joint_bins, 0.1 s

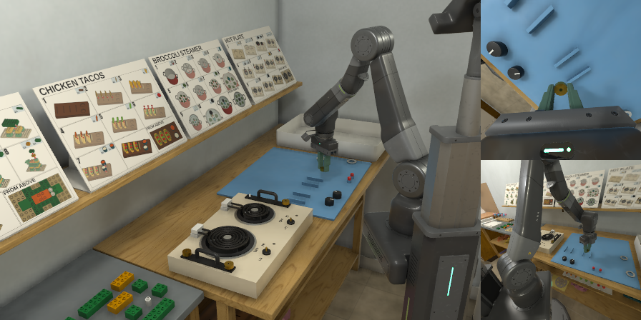R joints -39 34 100 -1 46 -78, 434 212 87, 0 -1 -100, 89 46 0, 25. Torso joints 454. Base. Camera -1192 588 830, 92 -3 -39, -4 -100 -3

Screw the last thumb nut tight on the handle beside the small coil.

116 128 125 128 132 119 1 128 128 128 128
